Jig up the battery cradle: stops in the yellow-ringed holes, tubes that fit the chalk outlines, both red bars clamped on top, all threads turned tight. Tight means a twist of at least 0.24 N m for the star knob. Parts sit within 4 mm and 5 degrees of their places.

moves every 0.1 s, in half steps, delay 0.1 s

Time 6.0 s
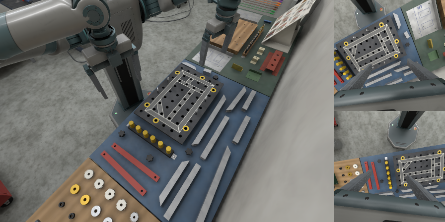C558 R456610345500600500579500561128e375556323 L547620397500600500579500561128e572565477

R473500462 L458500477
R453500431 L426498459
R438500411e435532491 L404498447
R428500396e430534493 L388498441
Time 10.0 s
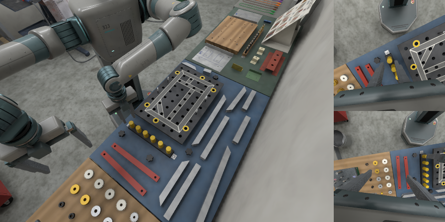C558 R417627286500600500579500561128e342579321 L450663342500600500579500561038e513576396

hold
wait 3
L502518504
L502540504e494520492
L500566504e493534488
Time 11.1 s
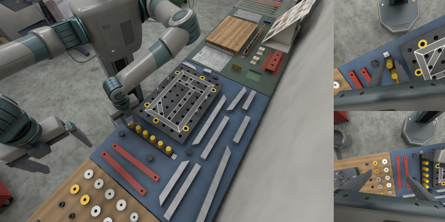C558 R417627286500600500579500561128e342580321 L450677342500600501579500561038e512582394

hold
hold
hold
L502498504499500498474
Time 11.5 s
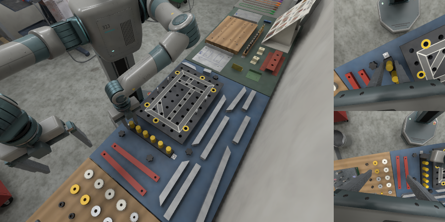C558 R417627286500600500579500561128e342580321 L450680342500600500579500561038e512585393

hold
hold
hold
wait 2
L501478502
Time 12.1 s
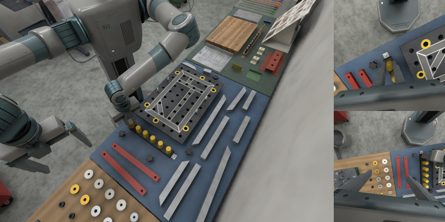C558 R417627286500600500579500561128e342580321 L450681342500600500579500561023e512585393

L499456503
L499424503
L501402508
L514394527e520436526
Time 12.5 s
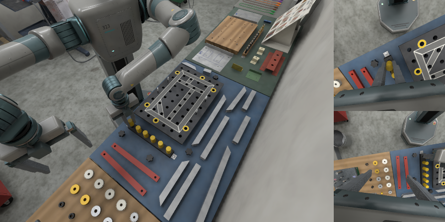C558 R417627286500600500579500561128e342580321 L450673342501600500579499561023e512582394

L526404552e541434539
L542430580e562442550
L552458597e575458555
L559484608e581472557
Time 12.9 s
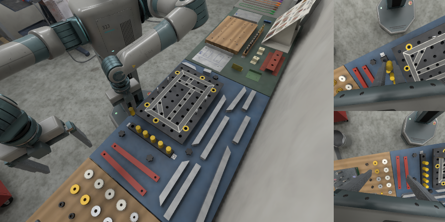C558 R417627286500600500579500561128e342580321 L454658351501600499579500561023e518571400

L558506610e578484556
L554532601e570502547
L543552586e557518532
L529560559e539532514
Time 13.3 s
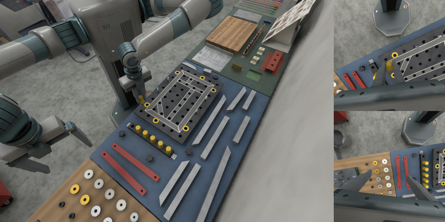C558 R417627286500600500579500561128e342580321 L464660367500600499579500561023e531566410

L516556532e520532500
L506536515e507524495
Le503514497
hold
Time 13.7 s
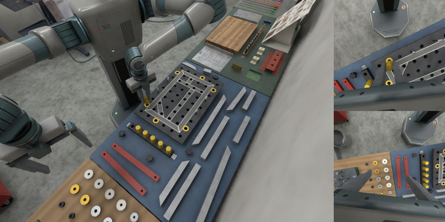C558 R417627286500600500579500561128e342580321 L467669373500600500579499561023e536571411

hold
hold
L501498502
hold
hold
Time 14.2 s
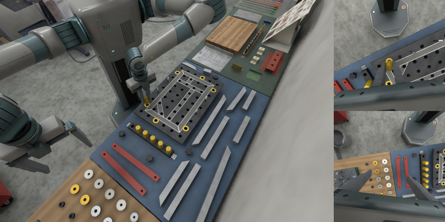C558 R417627286500600500579500561128e342580321 L467669373500600500579499561023e536571411

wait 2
L499502503
L499508503
L501512502
L501512502
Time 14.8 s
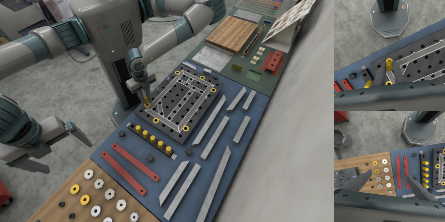C558 R417627286500600500579500561128e342580321 L467670373501600500579499561023e536572411

L502512504
L502512504
L502512504
L501512502498500501500
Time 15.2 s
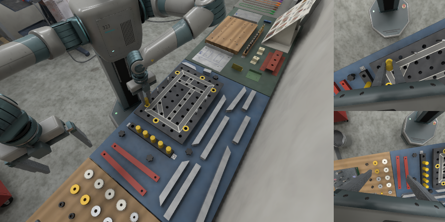C558 R417627286500600500579500561128e342580321 L467673373500600500579499561023e536574410

L501512502
L499512503
L499512503
L499508503
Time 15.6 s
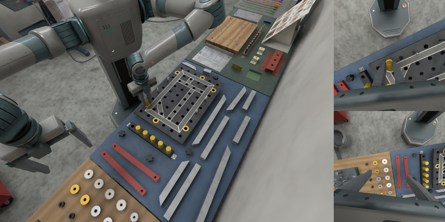C558 R417627286500600500579500561128e342580321 L467675373500600500579500561023e536575410

hold
hold
L501502502500500500515
hold
hold
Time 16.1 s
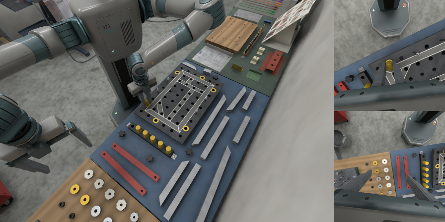C558 R417627286500600500579500561128e342580321 L467676373500600500579500561028e536576410

hold
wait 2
L499476503
L499450503e503470512
L501414502e500446522
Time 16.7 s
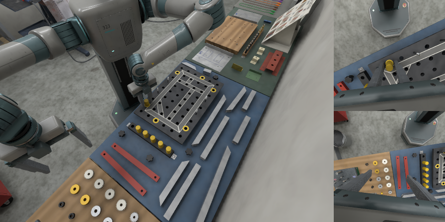C558 R417627286500600500579500561128e342580321 L467676373500600500579500561038e536576410

L500392500500502500500e500438526
L495394474500512500500e488450514
L487410443500524500496
L482442412500536500500
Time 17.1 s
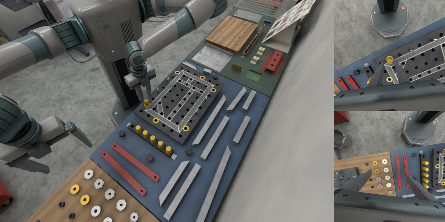C558 R417627286500600500579500561128e342580321 L467660371500600500580500560038e536566413

L477468395500542500500
L476490386500546500500
L477502384498546501500
L479520389498546501500
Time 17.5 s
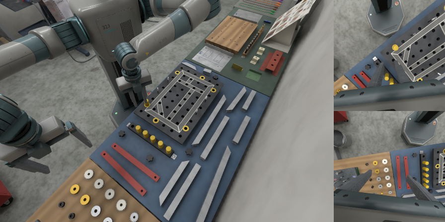C558 R417627286500600500579500561128e342580321 L463653355500600501592500540034e528569407

L481538399497542499500e435558445
L485552428497530499500e450552458
L492554460497518499500
L497540484
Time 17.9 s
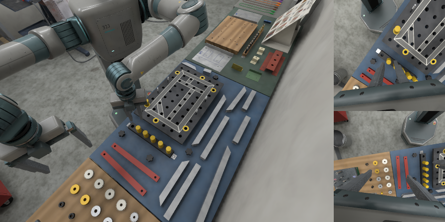C558 R417627286500600500579500561128e342579321 L460658337500600501599500517034e518577398

hold
L501506502
hold
hold
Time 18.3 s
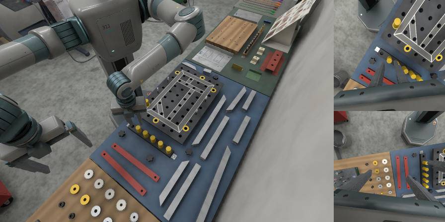C558 R417627286500600500579500561128e342579321 L459663335500600500599500514034e517581396

hold
hold
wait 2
L502518504
L502540504
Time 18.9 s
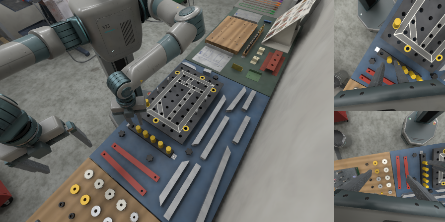C558 R417627286500600500579500561128e342579321 L459664335500600500599500514034e517581396

L502566504
L499578503
L499574503e496546491
L499558503e492534491
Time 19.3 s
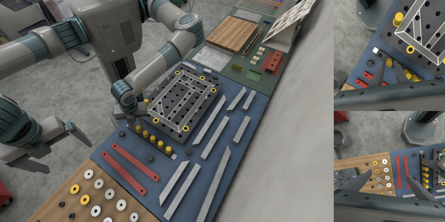C558 R417627286500600500579500561128e342579321 L459674335500600500599500514034e517587395

L500534504
hold
hold
hold
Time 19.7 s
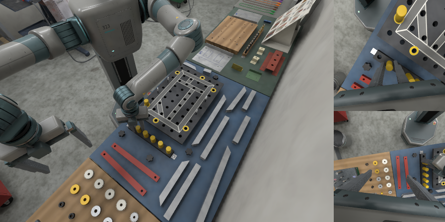C558 R417627286500600500579500561128e342580321 L459681335500600500599500514034e517590395

L501498502498500501478
hold
hold
hold
hold
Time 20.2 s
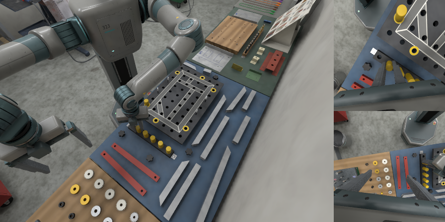C558 R417627286500600500579500561128e342580321 L459681335500600500599500514023e517591395

hold
L501480502
L501458502
L501426502
L505406507
L526404520
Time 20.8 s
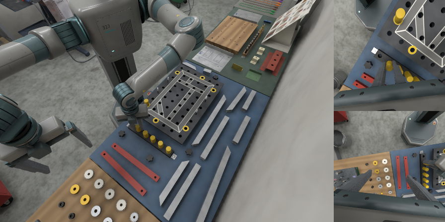C558 R417627286500600500579500561128e342580321 L459675335500600500599501514023e518588395

L550416535e543446534
L575444549
L590472558
L590508558
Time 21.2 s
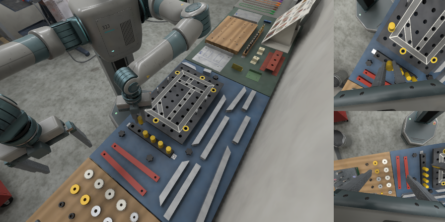C558 R417627286500600500579500561128e342579321 L466661339500600499599500514023e524578401

L578532550502500499500
L549546534
L524548520
L508532509
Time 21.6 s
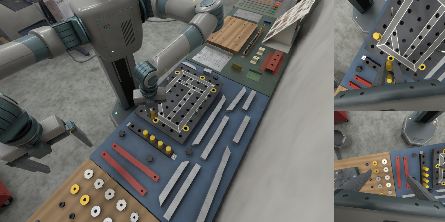C558 R417627286500600500579500561128e342580321 L479665347499600500599501514023e537580409

hold
L502502504
hold
hold
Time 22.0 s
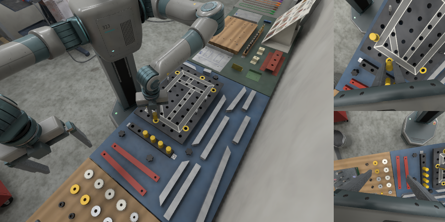C558 R417627286500600500579500561128e342580321 L480669348500600500599500514023e538583409

hold
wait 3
L501500502
L501504502
L499510503e496506495
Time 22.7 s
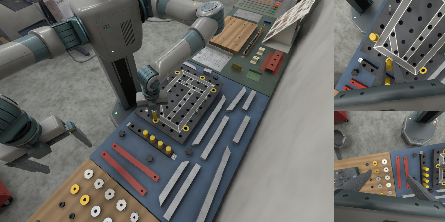C558 R417627286500600500579500561128e342580321 L480670348500600500599500514023e538583409

L499512503e496506495
L499512503
L501512502
L501512502
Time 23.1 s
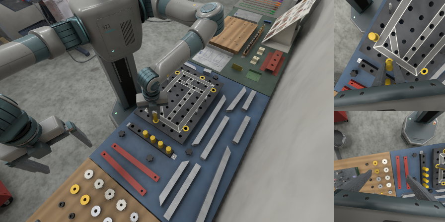C558 R417627286500600500579500561128e342580321 L480672348500600500599500514023e537583408

L501512502
L499510503
L499510503
L499512503
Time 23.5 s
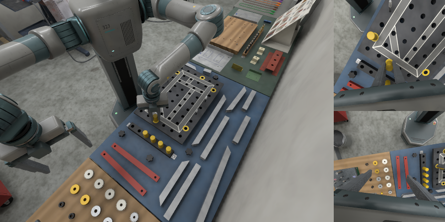C558 R417627286500600500579500561128e342580321 L480674348500600500599500514023e537585408

L499510503
hold
hold
L501502502500500500515
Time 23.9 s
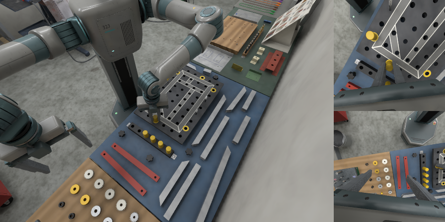C558 R417627286500600500579500561128e342580321 L480676348500600500599500514023e537586407

hold
hold
hold
hold
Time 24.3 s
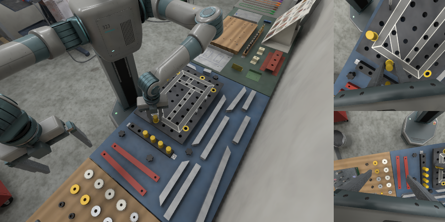C558 R417627286500600500579500561128e342580321 L480677348500600500599500514038e537587407

hold
L500476504
L500450504
L501416502e498452512
L498394501498502501500e495440513
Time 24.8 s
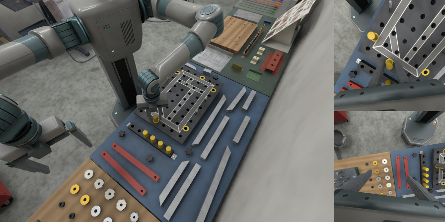C558 R417627286500600500579500561128e342580321 L480672348500600500599500514038e537585408

L490382487498512501500
L480388469500526500496
L465420443500546500500
L452460423500562500500
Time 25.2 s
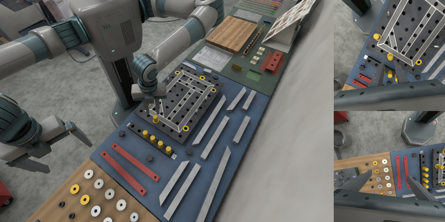C558 R417627286500600500579500561128e342580321 L478654345500600499600500505034e535575409

L448512418500566500500
L454550426499560498500e425554441
L468568450499542498500e448554459
L483568475497524499500e469546472
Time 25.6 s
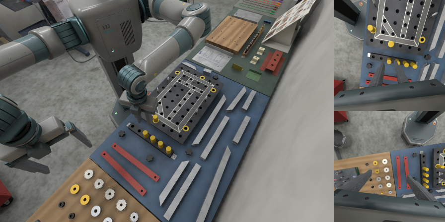C558 R417627286500600500579500561128e342580321 L470656331500600501595500469034e523579400

L494548492
L499524498498504501500
hold
hold
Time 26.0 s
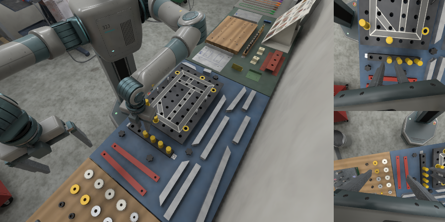C558 R417627286500600500579500561128e342580321 L469663329500600500593500462034e520585397

hold
hold
hold
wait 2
L500518504
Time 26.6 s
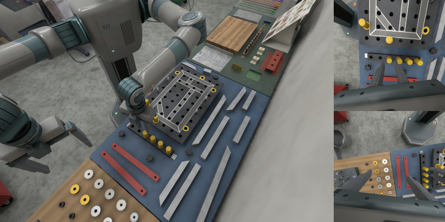C558 R417627286500600500579500561128e342580321 L469663329500600500593500462034e520585397

L500540504
L500566504
L502578504
L502574504
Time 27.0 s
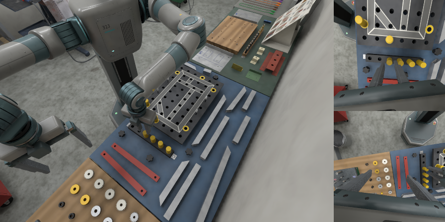C558 R417627286500600500579500561128e342580321 L469671329500600500593500462034e520589396

L502558504
L499534503e493522494
Le494510496
L499504503
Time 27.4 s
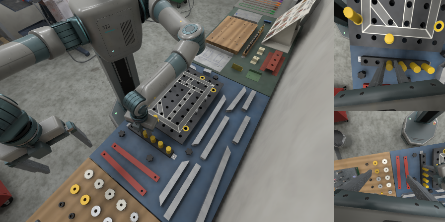C558 R417627286500600500579500561128e342580321 L469680329500600500593500462034e520596395

hold
L502498504500500500478
L502498504
hold
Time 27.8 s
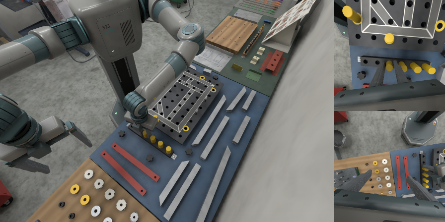C558 R417627286500600500579500561128e342580321 L469681329500600500593500462023e520596395

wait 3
L499474503
L499448503
L500412504e495448504
L507392510
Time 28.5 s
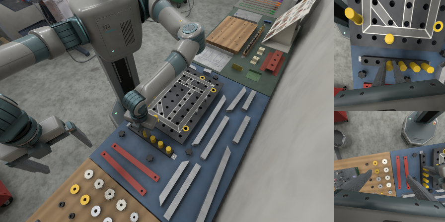C558 R417627286500600500579500561128e342580321 L469678329500600500593500462023e520594396

L525392533
L546410559
L570442583500500500500
L583468599e598472573
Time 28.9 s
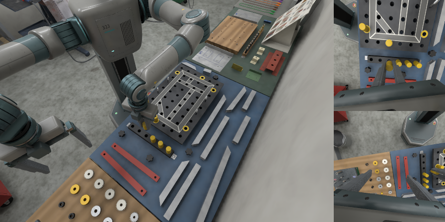C558 R417627286500600500579500561128e342580321 L472661333500600500593500462023e525583400

L589488608e602482581
L590496610e600486588
L588498610e595492590
L588500610e590496594
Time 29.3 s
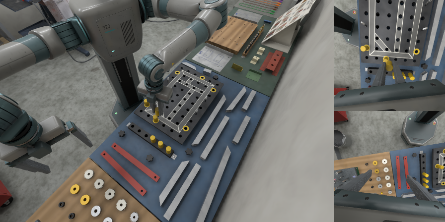C558 R417627286500600500579500561128e342580321 L486657349500600499593500462023e542579414

L590500610e585500599
L591500611e581502605
L591500611e577504611
L591500611e573508617
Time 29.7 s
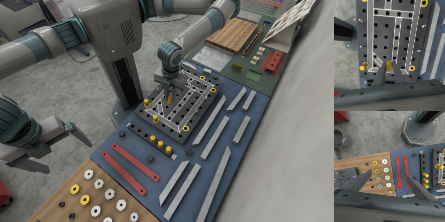C558 R417627286500600500579500561128e342580321 L501658367500600499593500462023e557578431

L590500610e566508620
L590498610e559510625
L587498609e552510628
L587498609
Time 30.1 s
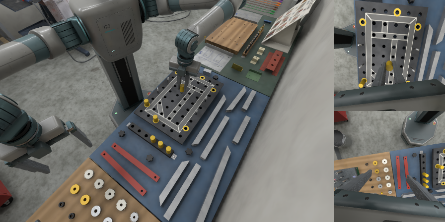C558 R417627286500600500579500561128e342580321 L516658385500600499593500462023e569578451

L587498609
L588500610
L588502610
L586508607e517526643
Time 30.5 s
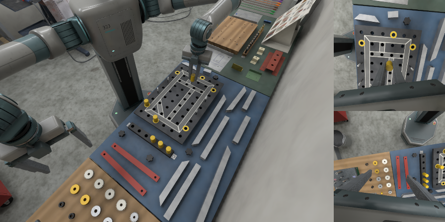C558 R417627286500600500579500561128e342580321 L531658403500600499593500462023e576581475

L581526598
L568546584
L544558557
L523558529
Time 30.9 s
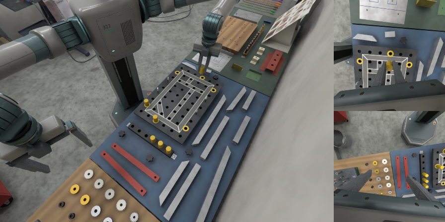C558 R417627286500600500579500561128e342580321 L545662420500600500593500462023e579587498

L507540512
hold
L498504501
hold
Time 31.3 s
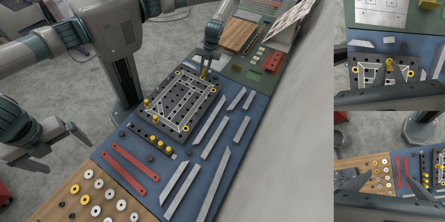C558 R417627286500600500579500561128e342580321 L548670423500600500593500462023e579592502

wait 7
L498498501
hold
hold
hold
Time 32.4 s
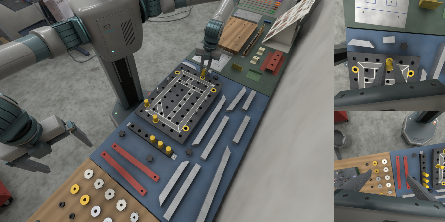C558 R417627286500600500579500561128e342580321 L548670423500600500593500462023e579592502

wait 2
L498500501
L498504501
L498508501
L499512503
L499512503
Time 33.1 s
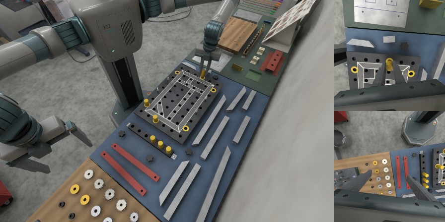C558 R417627286500600500579500561128e342580321 L548671423500600500593500462023e579592501

L501512502
L499512503
L498512501
L498512501
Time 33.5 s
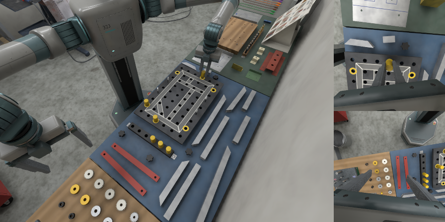C558 R417627286500600500579500561128e342580321 L548674423500600500593500462023e579594501

L498512501
L500512500
hold
hold
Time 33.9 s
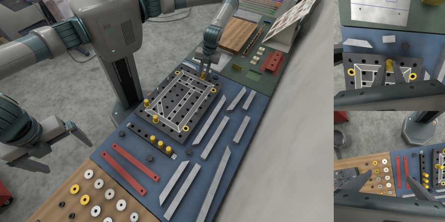C558 R417627286500600500579500561128e342580321 L548676423500600500593500462023e579595501

L499500503
hold
hold
L499500503500500500515
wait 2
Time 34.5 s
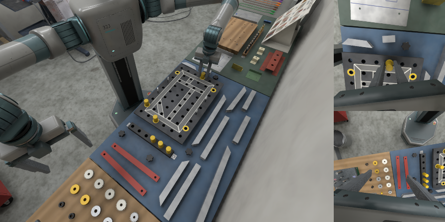C558 R417627286500600500579500561128e342580321 L548676423500600500593500462038e579595501

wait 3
R521498508 L498474501e499484498
R546498515 L498446501e497472499
R578498526 L500410500e495458504
R603498532 L506388498e493452503
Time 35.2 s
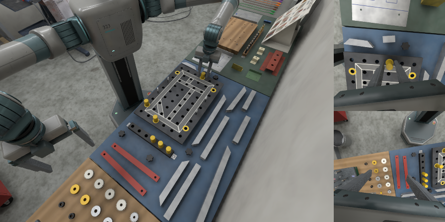C558 R420627287500600500579500561128e344579320 L548673423500600500593500462038e579593501

R620500538 L523386477e493450488
R627500539500498500460 L545398453
R630504540500498500460 L568430424
R631508538499500498460 L582460407
